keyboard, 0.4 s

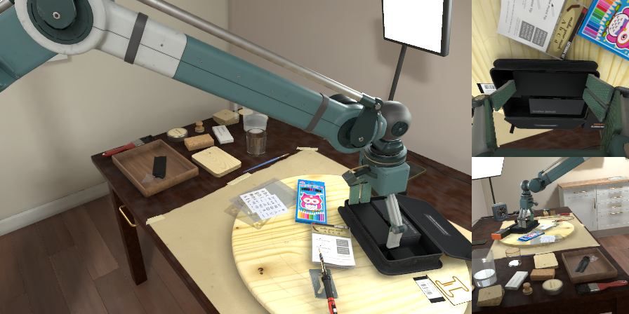R 368 609 651, 12 99 2, -18 0 98, 154. Camera 684, 0 53 85, 100 0 0

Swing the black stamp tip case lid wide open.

> a1 f12 x2
